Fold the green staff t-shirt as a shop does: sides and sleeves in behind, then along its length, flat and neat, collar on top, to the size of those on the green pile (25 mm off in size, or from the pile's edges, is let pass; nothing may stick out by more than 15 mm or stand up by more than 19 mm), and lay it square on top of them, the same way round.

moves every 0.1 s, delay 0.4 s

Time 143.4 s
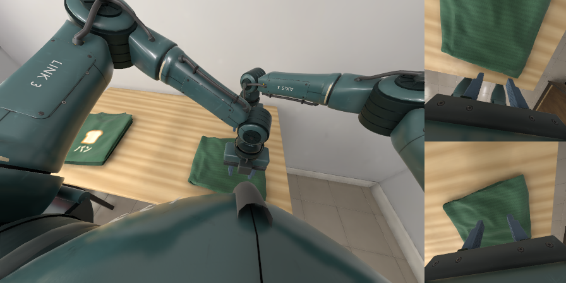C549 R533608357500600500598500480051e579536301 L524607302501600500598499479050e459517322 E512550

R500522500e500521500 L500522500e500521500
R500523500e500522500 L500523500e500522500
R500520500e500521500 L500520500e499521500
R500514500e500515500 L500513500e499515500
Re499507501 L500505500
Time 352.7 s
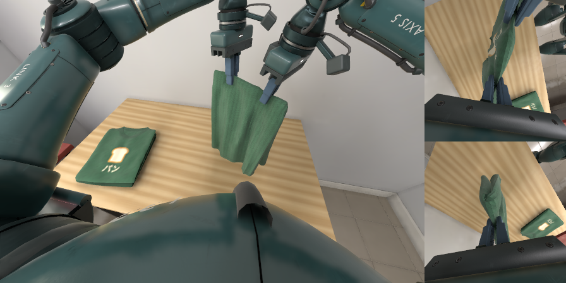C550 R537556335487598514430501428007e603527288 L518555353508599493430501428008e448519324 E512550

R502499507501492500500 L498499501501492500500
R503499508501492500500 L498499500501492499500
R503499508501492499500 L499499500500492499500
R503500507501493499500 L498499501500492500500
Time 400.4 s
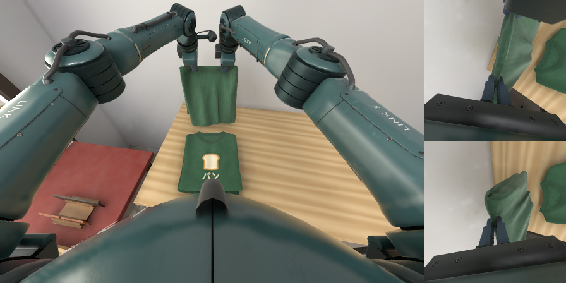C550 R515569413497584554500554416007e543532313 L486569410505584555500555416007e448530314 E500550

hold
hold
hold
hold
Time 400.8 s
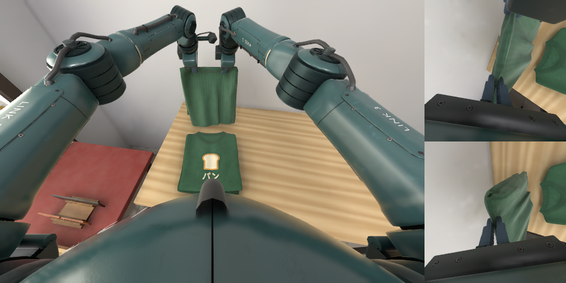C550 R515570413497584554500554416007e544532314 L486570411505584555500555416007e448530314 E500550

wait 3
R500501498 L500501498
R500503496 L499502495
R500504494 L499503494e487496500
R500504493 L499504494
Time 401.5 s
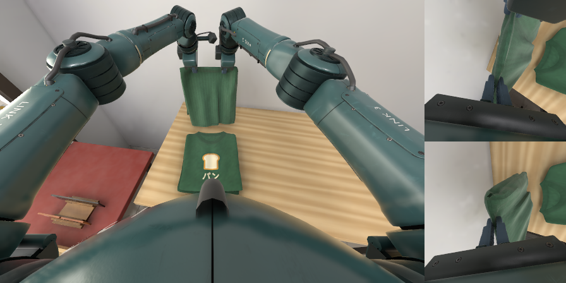C550 R515570413497584554500554416007e544532314 L486570411505584555500555416007e448530314 E500550

R500504493 L499504493
R500504492 L499504492
R499504491 L499504492
R499504491 L499504491
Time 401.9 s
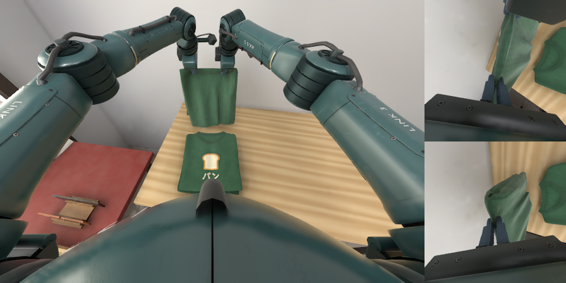C550 R515571411497584554500554416007e550533315 L486571409505584555500555416007e444529314 E500550

R500504490 L499504490
R500504489 L499503490
R500504489 L500503489
R500504488 L500503489
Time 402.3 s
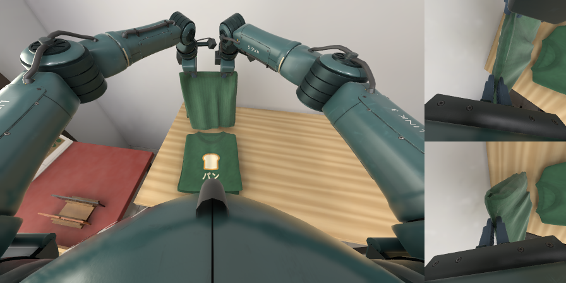C550 R514573408497584555500555416007e557534315 L486573405505584555500555416007e438529314 E500550

R500504487499500500500 L500504488
R500503487 L500504487499500500500
R501503486 L500504486
R501504486 L501503486
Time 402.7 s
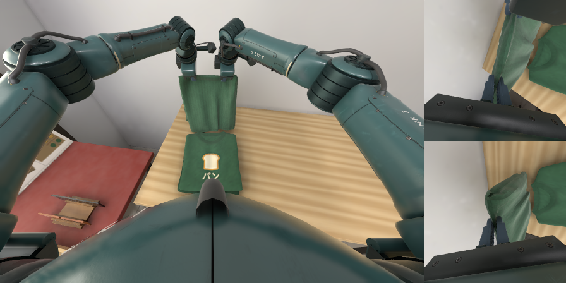C550 R514575403497584555501555416007e563535315 L486574401506584555500555416007e433529313 E500550

R501504485499500500500 L500504486
R500504485 L500505485499500500500
R500506485 L500506485e491496497
R501507485 L501506485
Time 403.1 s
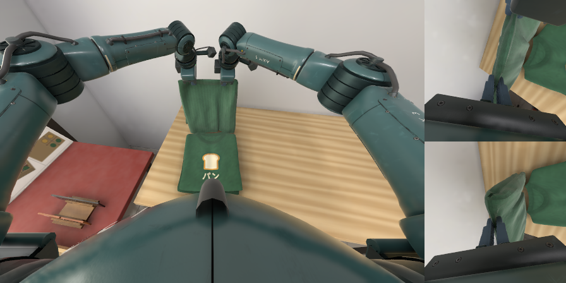C550 R514577398497584554500554416007e569536315 L486576395506584554500554416007e428529312 E500550

R501507484499500500500 L500506485
R500507484 L500507484
R500508484 L500508484499499500500
R500509483 L500509484
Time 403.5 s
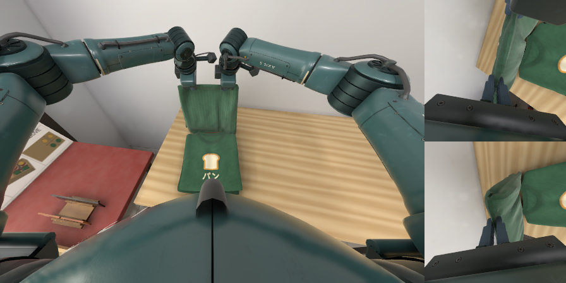C550 R514579391497585553500553415007e574537314 L486578389506584553500553415007e424528311 E500550

R500509483 L501510484
R501509484499500499500 L500510483
R500510483 L500511483
R500511483 L500511483
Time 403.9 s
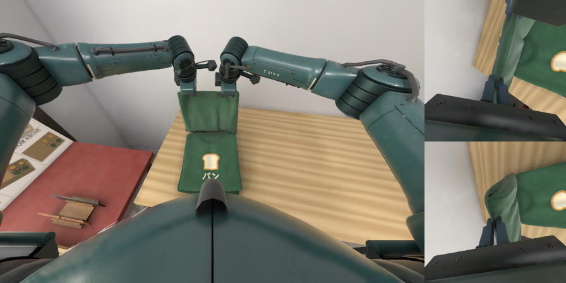C550 R515582384497585553500553415007e578538313 L486582381505585553500553415007e420528310 E500550

R501512483 L500511483499500500500
R501512483 L501512483
R500512483 L501512484
R500512483499500500500 L500512484500500501500e498500499
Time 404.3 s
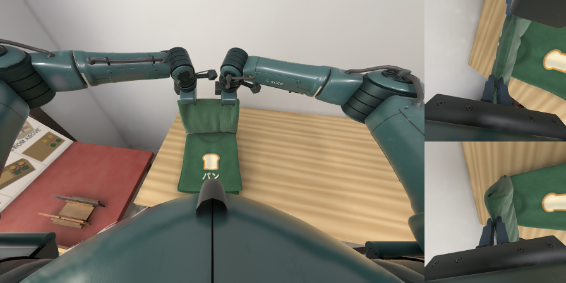C550 R514587377497585552501552415007e582540312 L486586374506585553501553415007e416530309 E500550

R500512482 L500513483
R501512483 L501512483
R501512484 L500513483
R500513484 L500513484
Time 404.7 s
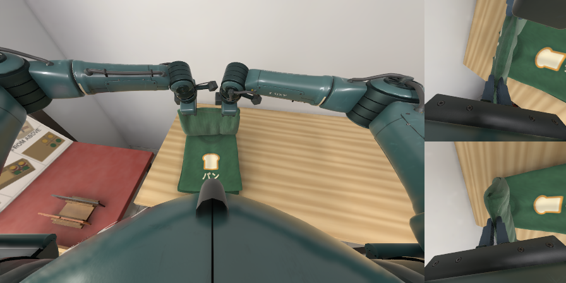C550 R515592369497585552501552415007e585543311 L486591367506585552501552415007e414532308 E500550

R500513484500500501500 L500513485
R501513484 L501514485
R501514484 L501515484
R500514485500499500500 L500515485
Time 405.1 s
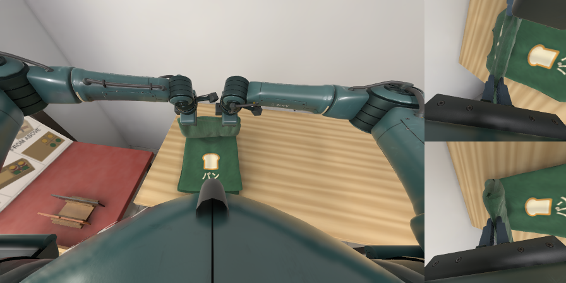C550 R515597362497586551501551414007e587545310 L486597359505585552500552415007e412533307 E500550

R500514485 L500514486
R500514485500500501500 L500514485
R501514485 L500514485
R501514485 L501514485
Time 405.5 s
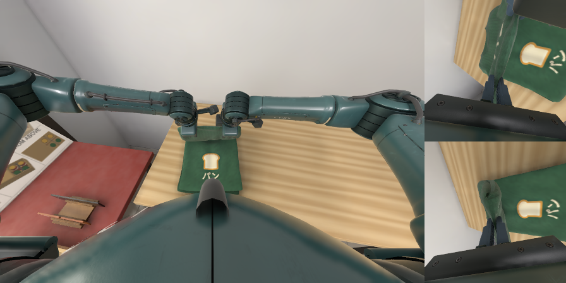C550 R515603355496586551500551414007e589549308 L486602353505585552500552415007e411536307 E500550

R500513486 L501514485
R500513486 L501514486500500501500
R501513486500499501500 L500514486
R501514486 L501514487e503506501
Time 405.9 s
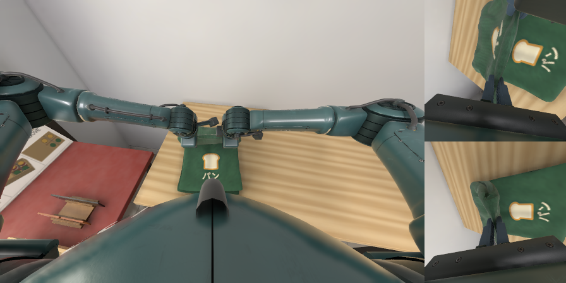C550 R515610348495586551500551414007e591553307 L486609346506585552501552414007e411540307 E500550

R500513486 L501514487
R500513487 L500513487
R500513487 L500513487
R500512488500500501500 L501513488
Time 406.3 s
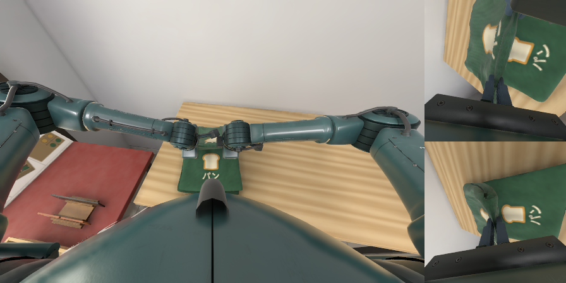C550 R515615342495586551500551414007e592556305 L487615340505585552500552414007e412544307 E500550

R501512488 L501513489
R501512489 L501513489
R501512489500499501500 L500512489
R500512490 L500512489
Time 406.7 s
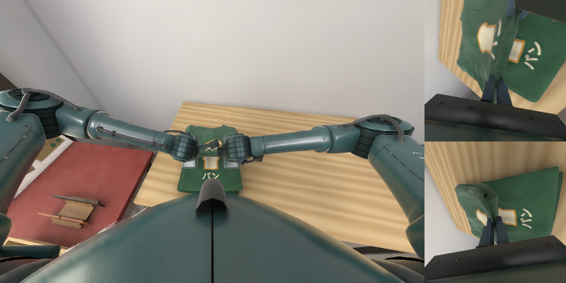C550 R516621337494586551501551414007e592560304 L487621334505586552500552414007e412548307 E500550

R501511490 L500511490
R500510490500500501500 L500511491
R500510490 L500510491
R500510490500499501500 L500510491500501501500
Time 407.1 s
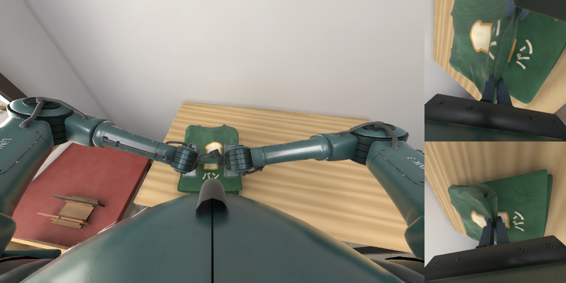C550 R516627331492585551500552414007e593564302 L487627328506586551501551414007e414552307 E500550

R500508491 L501509491
R501508491 L501508491
R500507491e500502499 L500508491
R500507491500500501500 L500507491
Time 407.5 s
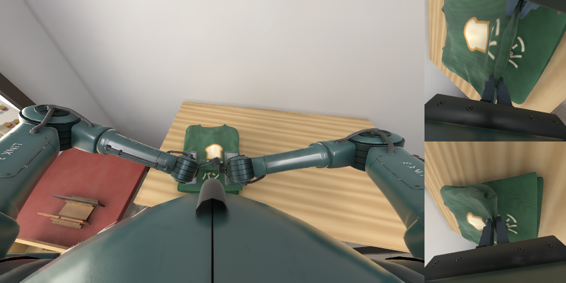C550 R516632327491585551500551414007e594568301 L487632324506586551501552414007e414556306 E500550

R500506492 L500506492
R501506492 L500506492
R500505492 L500505492
R500504492499499500500 L500505492e505502501
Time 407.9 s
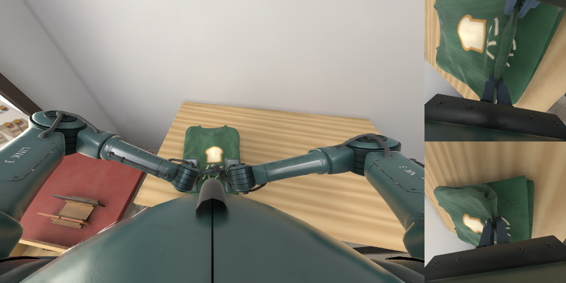C550 R516636323490585551500552414007e594570299 L488636320505586551500551414007e415559306 E500550

R500504493 L501505493e503502501
R501504494 L501504494
R500503494500500501500 L500503494
R500503494 L500503495
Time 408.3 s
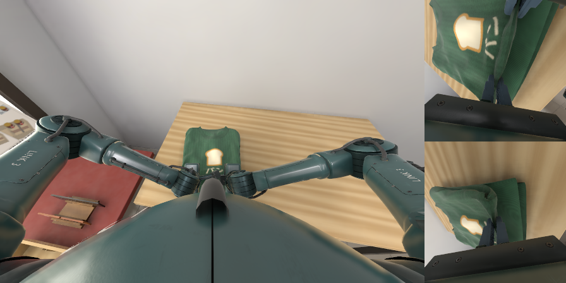C550 R516639319489585551500552414007e594572298 L488638317505586551500551414007e416562305 E500550

L500502497
hold
hold
hold
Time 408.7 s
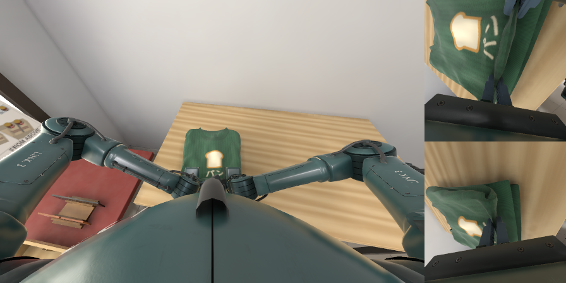C550 R516641316488585551500551414007e594573297 L488640314505586551500551414007e417563305 E500550

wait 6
R500500500500500500519 L500500500500500500519
hold
hold
hold
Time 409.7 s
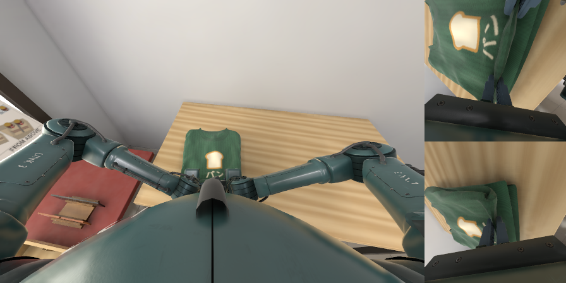C550 R516641316488585551500551414007e594574297 L488641313506586551500551414007e417564305 E500550

L500500500500500500497
R500499498 L500499498
R500498496 L500498495
R500498494 L500498493
